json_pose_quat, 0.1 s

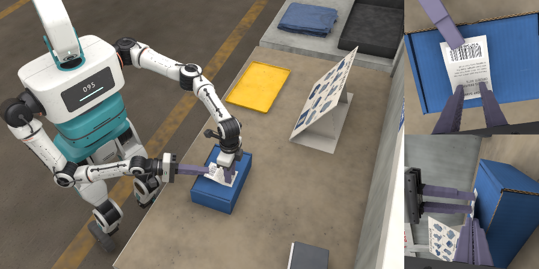R 553 163 98, 71 68 -17, -13 -12 -99, 0. L 635 210 94, 0 -1 -100, -36 93 -1, 30. Base. Camera 1181 -374 1187, -52 44 -73, 70 71 -7
{"right": {"position": [0.553, 0.163, 0.098], "rotation": [0.592, -0.704, 0.301, -0.251], "gripper": 0.000}, "left": {"position": [0.635, 0.210, 0.094], "rotation": [0.001, -0.185, 0.983, -0.003], "gripper": 0.030}, "base": [0.000, 0.000, 0.000]}

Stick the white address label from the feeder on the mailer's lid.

{"right": {"position": [0.552, 0.163, 0.098], "rotation": [0.591, -0.705, 0.299, -0.254], "gripper": 0.012}, "left": {"position": [0.636, 0.211, 0.088], "rotation": [-0.001, -0.186, 0.982, 0.000]}}
